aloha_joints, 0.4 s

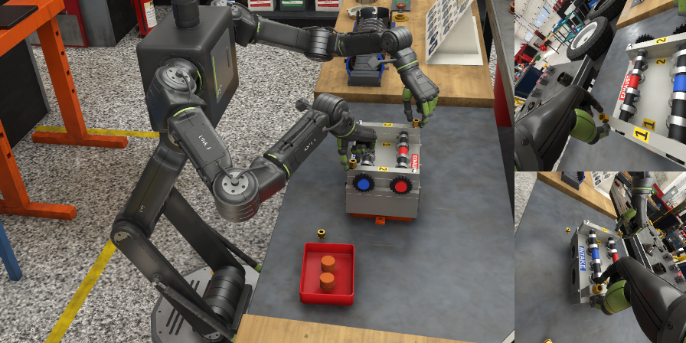R joints 60 47 -59 114 73 -69 1, 447 -109 168, 0 -1 -100, 53 85 -1, 15, tips 15 26 124, 15 68 126, 6 43 73, -10 41 63, -22 40 57. L joints 62 27 -49 81 62 -73 -5, 598 109 169, 0 0 -100, -73 69 0, 15, tips 16 -26 124, 15 -68 125, 6 -44 72, -9 -39 64, -22 -39 59. Torso joints 463. Base. Camera 560 -1371 1026, -23 79 -57, 97 22 -7
[1.076, 0.477, -0.853, 1.410, 1.076, -1.274, -0.082, 0.15, 0.016, -0.026, 0.124, 0.015, -0.068, 0.125, 0.006, -0.044, 0.072, -0.009, -0.039, 0.064, -0.022, -0.039, 0.059, 1.042, 0.817, -1.024, 1.995, 1.277, -1.206, 0.024, 0.15, 0.015, 0.026, 0.124, 0.015, 0.068, 0.126, 0.006, 0.043, 0.073, -0.010, 0.041, 0.063, -0.022, 0.040, 0.057, 0.463, 0.000, 0.000, 0.000]

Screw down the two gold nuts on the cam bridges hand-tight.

[1.025, 0.343, -0.856, 1.552, 0.456, -1.608, 0.867, 0.10, 0.015, -0.029, 0.125, 0.015, -0.063, 0.125, 0.006, -0.044, 0.073, -0.010, -0.040, 0.066, -0.022, -0.039, 0.059, 1.135, 0.650, -1.032, 1.606, 1.771, -1.492, -1.006, 0.08, 0.015, 0.031, 0.124, 0.016, 0.061, 0.126, 0.006, 0.044, 0.075, -0.010, 0.041, 0.066, -0.021, 0.039, 0.060, 0.462, 0.000, 0.000, 0.000]
